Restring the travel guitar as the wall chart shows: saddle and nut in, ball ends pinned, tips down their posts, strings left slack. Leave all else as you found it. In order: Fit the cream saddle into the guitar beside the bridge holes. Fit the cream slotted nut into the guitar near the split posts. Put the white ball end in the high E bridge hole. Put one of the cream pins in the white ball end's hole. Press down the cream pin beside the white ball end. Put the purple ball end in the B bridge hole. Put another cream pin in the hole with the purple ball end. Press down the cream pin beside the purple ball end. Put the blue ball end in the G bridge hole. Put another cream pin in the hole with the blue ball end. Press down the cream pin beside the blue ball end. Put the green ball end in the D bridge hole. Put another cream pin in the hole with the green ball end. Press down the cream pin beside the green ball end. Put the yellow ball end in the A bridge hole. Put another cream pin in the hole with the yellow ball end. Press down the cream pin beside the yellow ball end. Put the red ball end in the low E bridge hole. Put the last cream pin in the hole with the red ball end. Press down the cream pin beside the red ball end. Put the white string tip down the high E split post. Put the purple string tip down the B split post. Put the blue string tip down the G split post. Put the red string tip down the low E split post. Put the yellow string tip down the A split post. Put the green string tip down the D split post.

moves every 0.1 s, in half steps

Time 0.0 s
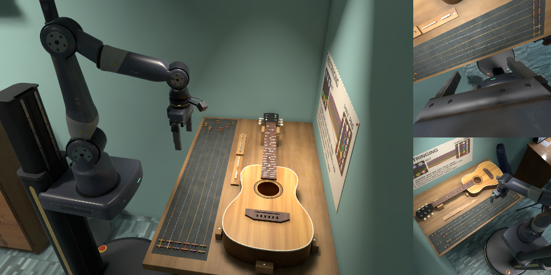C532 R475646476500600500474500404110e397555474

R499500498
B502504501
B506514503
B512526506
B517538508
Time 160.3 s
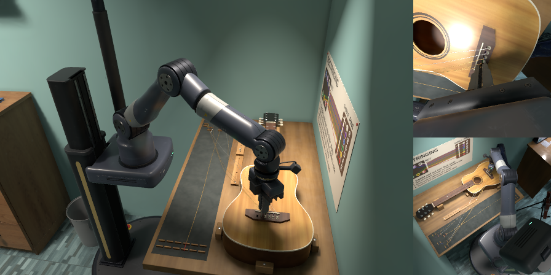C532 R536676420499600500541500409006e475586470

R498506501
R498508501
R498508501
R497508500
R497508500
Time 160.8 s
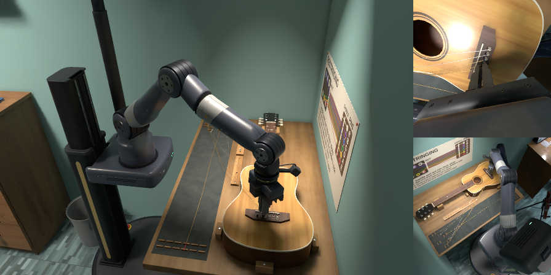C532 R536678420500600500541500409006e475587469

R497508500
R498510501
hold
hold
R498498501
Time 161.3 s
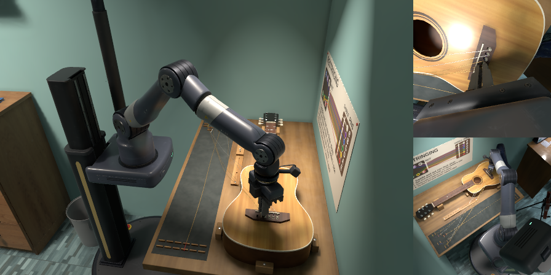C532 R536679420500600500541500409005e475587469

hold
hold
hold
R499500498500500500510
R499500498500500500505
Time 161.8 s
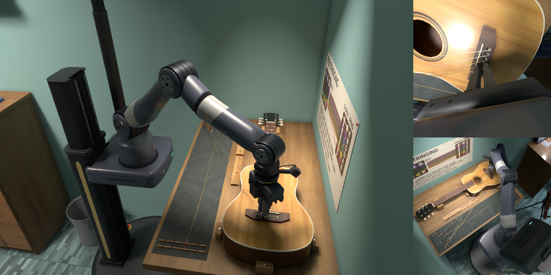C532 R536679419499600500541500409014e475587469

R498498501
hold
hold
R497496500
R496490501500496500500
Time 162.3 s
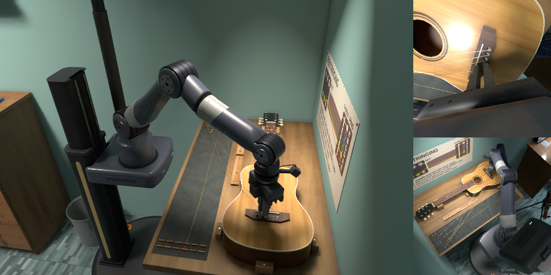C532 R536678420499600500541500409010e475587469

R494484500500486500500
R493484498500472500500
R490490498500456500500
R490496498502446499500
R489498496502442499500
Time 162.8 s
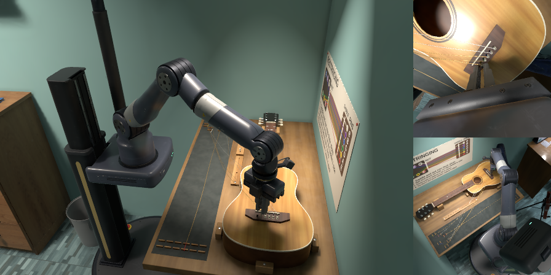C532 R534676419500600501571501430010e474586469

R489498496500442497500
R489498496499442498500
R489500496500446500500
R492504496500460500500
R494506500502476499500
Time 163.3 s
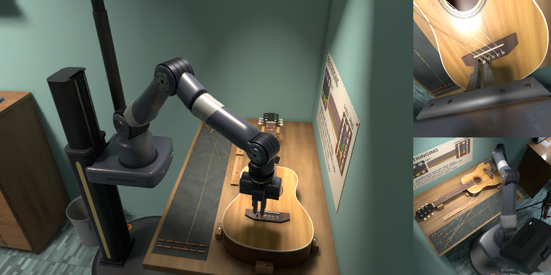C532 R532676418500600501595500469010e472585469

R496510501500488500500
R497514500
R498514501
R498516501
R498518501
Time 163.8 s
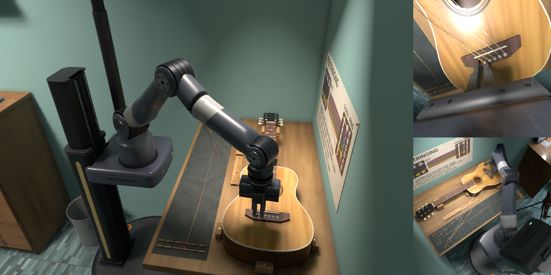C532 R532679418500600501596500473010e473586468

R498522501
R498522501
R498516501
hold
hold
R498506501
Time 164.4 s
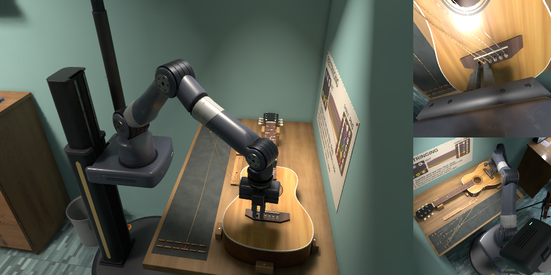C532 R532680418501600501596500473010e473586468

R498496501
R496480501497500500500
R490464501493500501503
R478460505484496503500
R470466507477494507500
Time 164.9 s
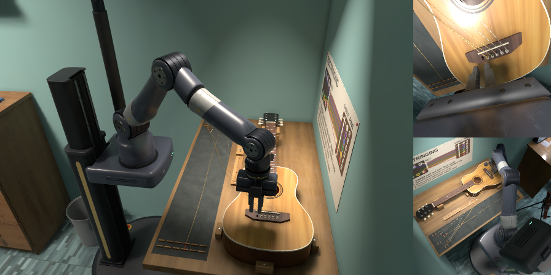C532 R528674418499600492597499475013e471582471

R462472508471492509500
R458478506468492509500
R451488504465494508500
R446500501464496507500
R443512498464498507500
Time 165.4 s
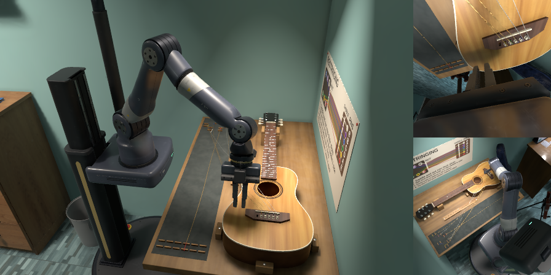C532 R516671419493592461598499480013e463571483

R439520496465500508500
R439524496465500508500
R436524496464500507500
R438524497464500507500
R436524496464500507500
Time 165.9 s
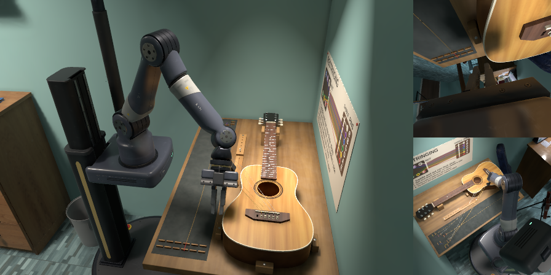C532 R501677418488575435598500481013e462569487

R439522496464500507500
R438522497464500507500
R442522496467500507500
R446524498470502507500
R456528498477500504500
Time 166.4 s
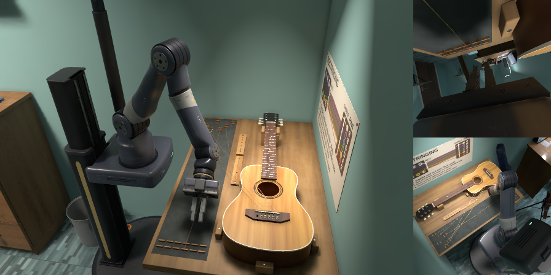C532 R484685418483549414598500481013e469575483

R463536497487500500500
R468540496
R473538496
R480528498
R487518500
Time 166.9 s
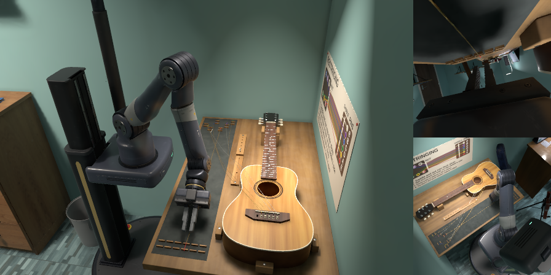C532 R477694417483546413598499481013e476583476

R493510501
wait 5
R500500500
hold
hold
hold
R498502494
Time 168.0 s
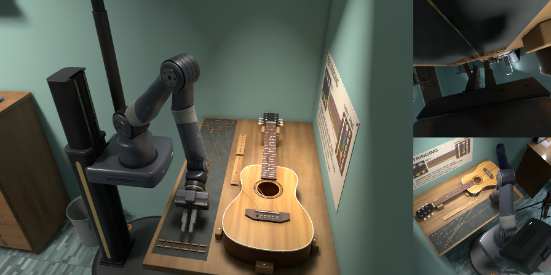C532 R476695417483546413598499481013e476584475

R497506487498500501496
R496512480
R495518475
R495518478
R494514484
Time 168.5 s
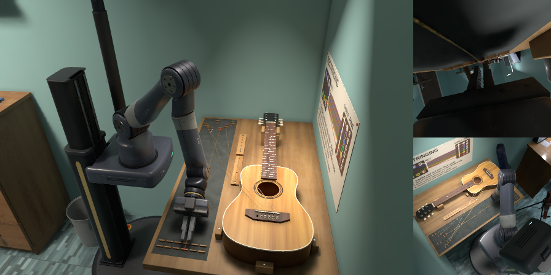C532 R476699411483545412598500481009e477588470

R496510493
R499506496
R499502498
hold
R498498501500500500491
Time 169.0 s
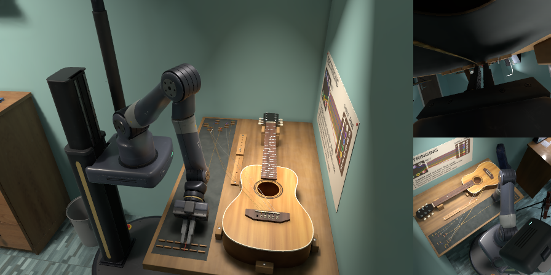C532 R475700410483545412598500481009e477590468

hold
hold
hold
hold
hold
R498494501
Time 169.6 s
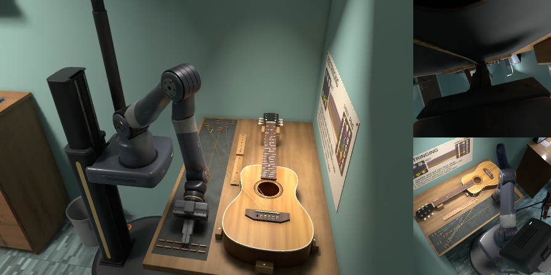C532 R475700410483545412598500481001e477590468

R501484504502500499500
R505464512506504495500
R510444521512506493500
R514426532518508487500
R519416539523510483500
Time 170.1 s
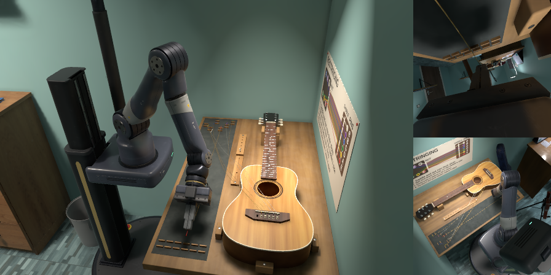C532 R478686416482555419597495475001e468576478

R522410542524512482500
R525410542526512484500
R524410540527514482500
R525412542526514481500
R530426535526512481500
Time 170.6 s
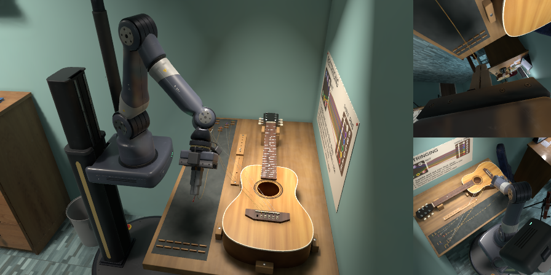C532 R485662427485576436591486462001e445559497

R535446526527512482500
R541470515529514481500
R546488508529514481500
R551496504529514481500
R549498503529514481500
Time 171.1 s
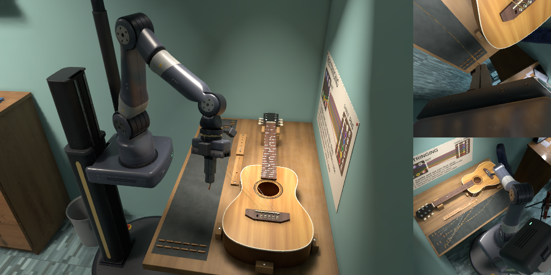C532 R497656431494592460582482446001e442558498

R549498503529514481500
R549498503527514480500
R551498504527514480500
R551498502529512481500
R547504497529512481500
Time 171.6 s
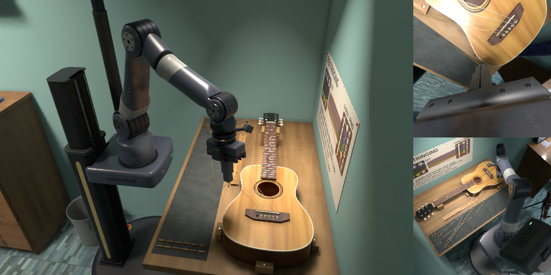C532 R510655431506598483573484433001e448562491

R545514491527514480500
R540526482527514480500
R535536476527514480500
R535540473527514480500
R534538472527514480500
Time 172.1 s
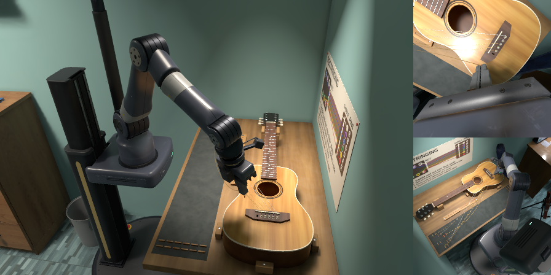C532 R522664425526596510559493420001e455569477

R534538472527514480500
R531538474524512482500
R526536481518508485500
R518530487512506490500
R510520494506504495500
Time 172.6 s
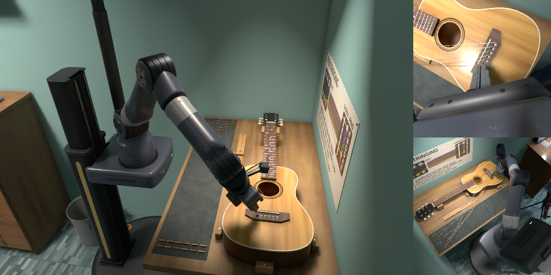C532 R530674420539589524552501414001e460580464

R504514499
hold
hold
hold
hold
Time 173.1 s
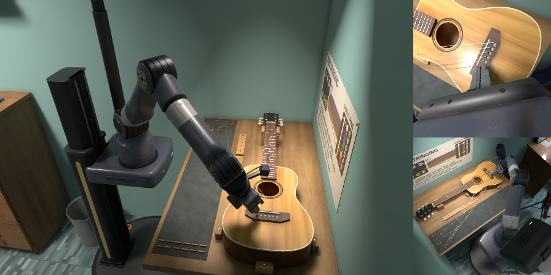C532 R530675420540589524551500414001e461581463

hold
hold
hold
hold
R498500501
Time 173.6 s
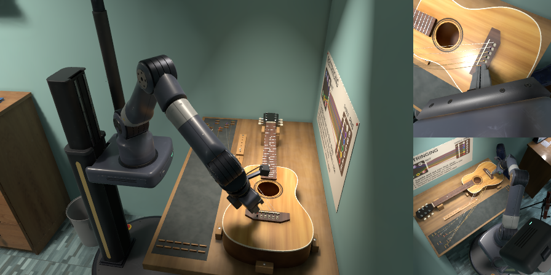C532 R530675420540589524551500414001e461581463

R498502501
R498506501
R498510501
R498510501
R498510501
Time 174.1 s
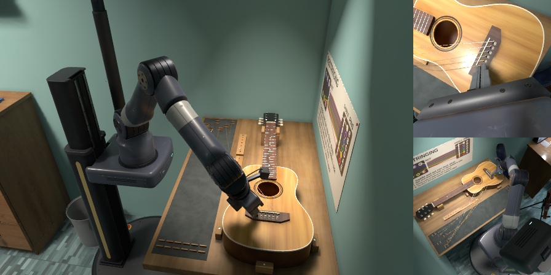C532 R530678420540589524551500414001e461581463

R498510501
R498510501
R498510501
R498512501
R498512501
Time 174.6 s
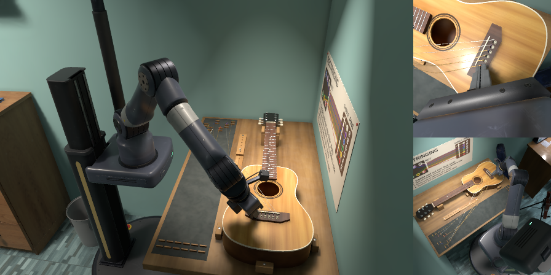C532 R530680420540588524551500414001e462582462

R498512501
R498514501
R498514501
R498514501
hold
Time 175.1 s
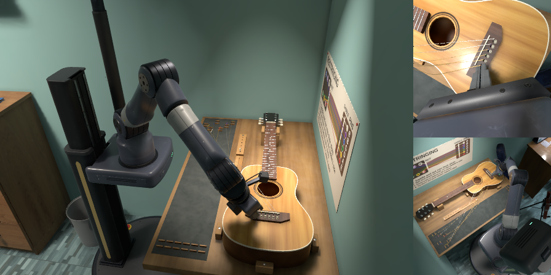C532 R530681420540588524551500414001e462583461

hold
R500500500500500500500
hold
hold
hold
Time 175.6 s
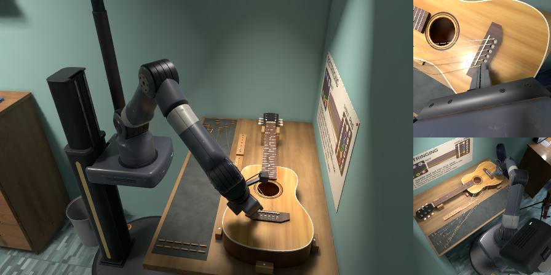C532 R530681420540588524551500414001e462583461

R498498501
hold
hold
hold
R498498501500500500510
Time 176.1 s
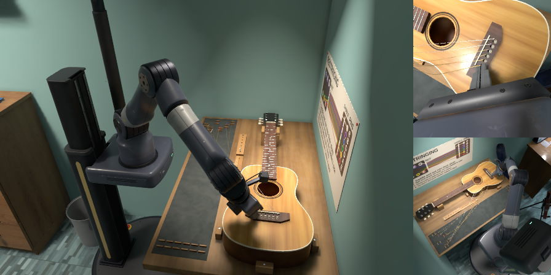C532 R530681420540588524551500414001e462583462

R498498501500500500507
hold
hold
hold
hold
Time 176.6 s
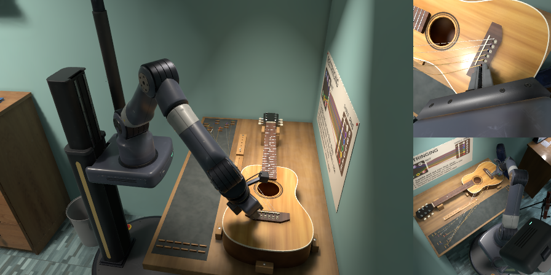C532 R530681420540588524551500414005e462583462

hold
hold
R498496501498500501500
R498482504
R498464507498500504510
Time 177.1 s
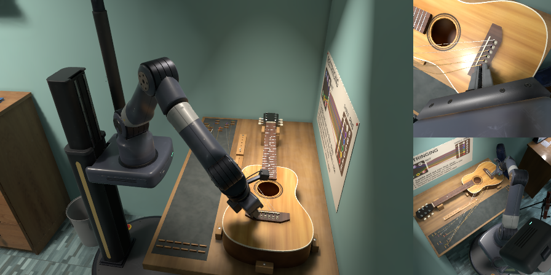C532 R530679420539589524551500414005e462582462

R497458521495502509500
R498462541492506515500
R499470561490506522500
R498476575489506525500
R497488583488506520500
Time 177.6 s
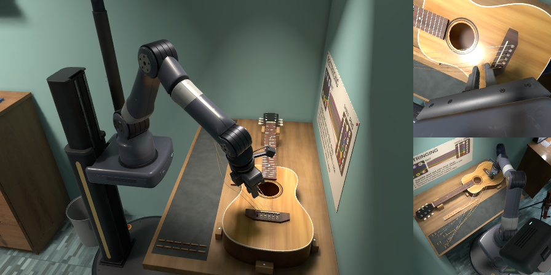C532 R530671435524596514547501411015e461573475

R496500592492504515500
R497510599495502512500
R497514602495502509500
R497514602496502508500
R495514603498502507500
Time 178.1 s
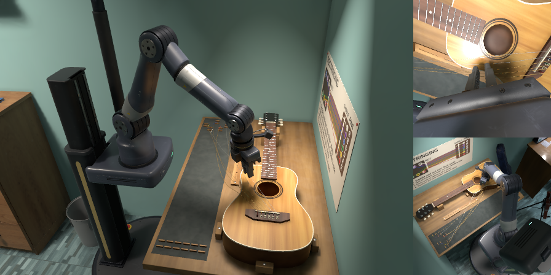C532 R529673460515599508544500410015e460567490

R497514602498502507500
R497514602496502508500
R495516603496502508500
R497516602498502507500
R496514600498502507500
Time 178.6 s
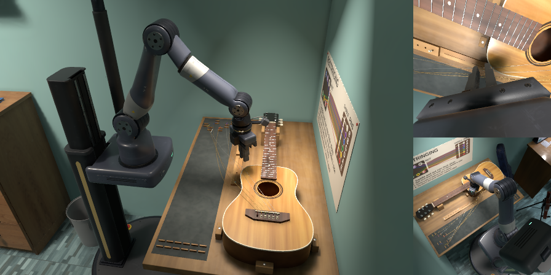C532 R529678491507600504542500409015e461565503

R497514599498502507500
R496514600498502507500
R496516600496502508500
R498518588498502507500
R502520574
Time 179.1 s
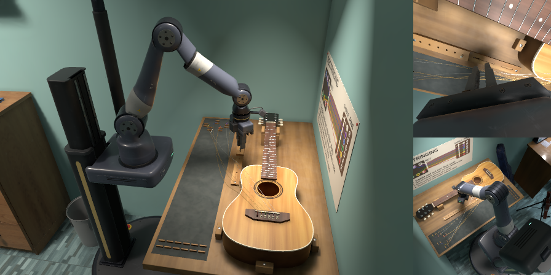C532 R528683517501600500540500408015e465566514

R503524560500500503500
R503528547
R504530539
R504528536
R503522529
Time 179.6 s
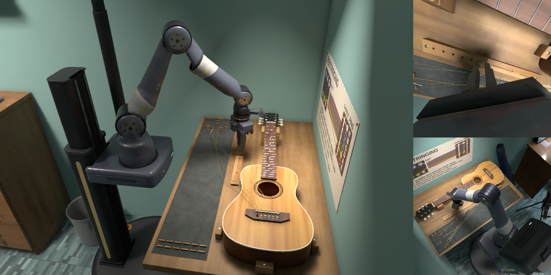C532 R530691530500600500540500408015e471570521

R503514519
R501508510
hold
hold
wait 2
R497498497
